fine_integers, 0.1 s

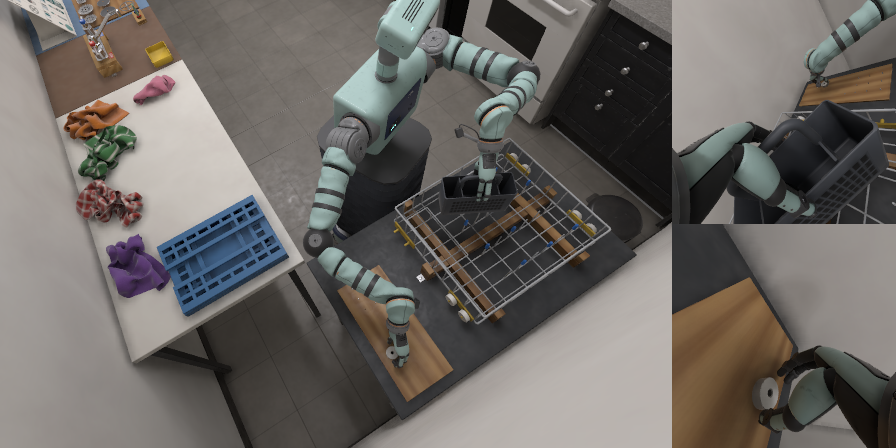R 480 -610 898, -20 -28 -94, 81 -58 0, 45, tips 13 10 104, 20 68 105, 5 68 105. L 429 -122 1155, 0 0 -100, -62 78 0, 72, tips 12 2 105, 19 -84 106, 6 -81 105. Base. Camera 529 -771 2101, -34 30 -89, 79 61 -10
47980,-60973,89773,26226,13492,-4612,4484,1256,1050,10431,2041,6809,10518,516,6779,10534,42937,-12225,115451,10393,-29623,-32,7248,1228,220,10493,1917,-8442,10584,553,-8134,10543,0,0,0

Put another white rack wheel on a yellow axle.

48013,-61009,88703,26227,13488,-4602,4400,1262,1239,10431,2040,6662,10516,515,6632,10532,42941,-12239,115498,10392,-29624,-29,5729,1260,-1436,10606,1879,-7877,10697,558,-7218,10515,-2,-2,-1
